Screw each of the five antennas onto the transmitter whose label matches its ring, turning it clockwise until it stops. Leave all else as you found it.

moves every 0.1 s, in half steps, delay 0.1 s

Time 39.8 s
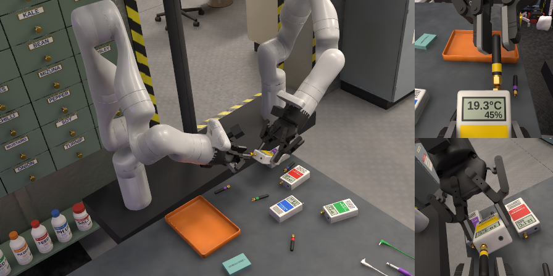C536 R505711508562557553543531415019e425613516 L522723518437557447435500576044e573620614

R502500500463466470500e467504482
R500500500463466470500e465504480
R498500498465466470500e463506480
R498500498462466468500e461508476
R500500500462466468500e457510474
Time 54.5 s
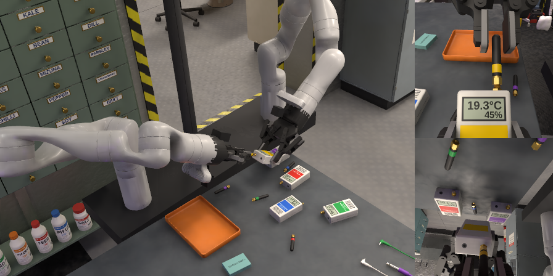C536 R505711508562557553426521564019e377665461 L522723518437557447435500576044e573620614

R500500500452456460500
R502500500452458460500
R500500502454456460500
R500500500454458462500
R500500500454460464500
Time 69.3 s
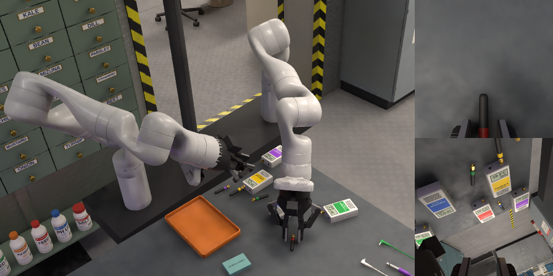C536 R506700484557566548465466587024e390636479 L532741459491593463403500522024e530656565

hold
hold
hold
hold
hold
hold
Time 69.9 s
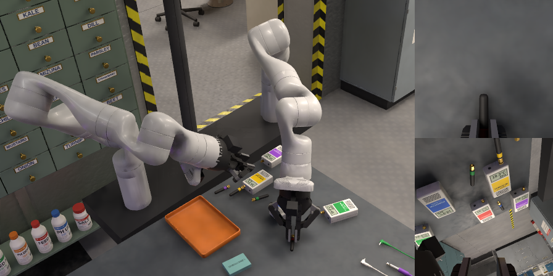C536 R506700484557567548465466587024e390636479 L532741459491593463403500522008e530656565

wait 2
R500500500498498498500 L500488500
R502502502494492492500 L500476500
R506504506483480485500 L500458502498502500500
R508504508475470477500 L500454510498504502500
R510504510475468475500 L501458526494510506500
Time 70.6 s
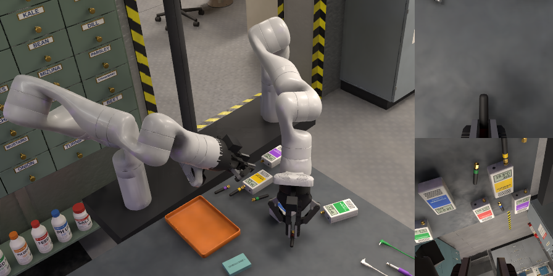C536 R507700485557566548453478586024e389640476 L532735459491592463403500523008e531653567

R508506506475470475500 L500472540490518510500
R510504510475472475500 L500478548489520515500e551428558
R508504508477474477500 L499476556485522515500e575428565
R508504506479474479500 L497470562483526515500e589434570
R508502508479474479500 L495470564481528515500e595446570
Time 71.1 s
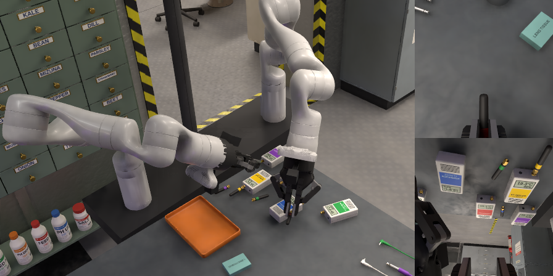C536 R510701487559564549430511570024e387648469 L532727472474586456409494541008e546634584

R508504508479476479500 L497472560481524515500e597460565
R506504506481478481500 L497474558483522515500e597474559
R506504504481480483500 L499476554483522513500e597486553
R506504506481480483500 L501476554481522513500e599496553
R508502508481478481500 L499474556481522515500e603504553
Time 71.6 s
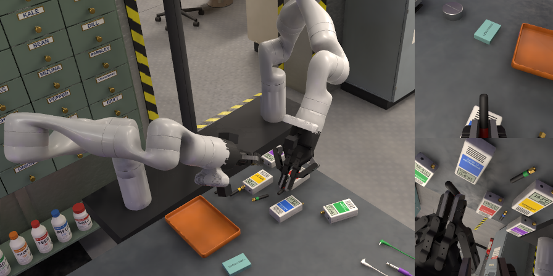C536 R512702489560563550421537548024e387654464 L531720488455573449421494561008e571627601

R506504506479476479500 L499474556481520515500e607514553
R508504508477476479500 L501476554479520513500e603522551
R508506508475472475500 L500478548481518513500
R512504509469466469500 L500480538484514511500
R512508509464464466500 L501488522490510508500
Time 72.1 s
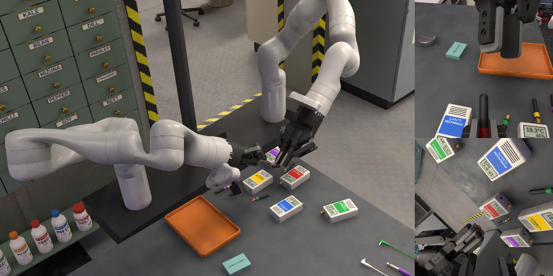C536 R514704491561560552424563517024e388664457 L530713502439558446433499574008e594630615

R513506513462462466500 L502496508496504504500
R512506507464464466500
R510504510466466468500
R508506508475474475500
R506502506485484485500 L500500500
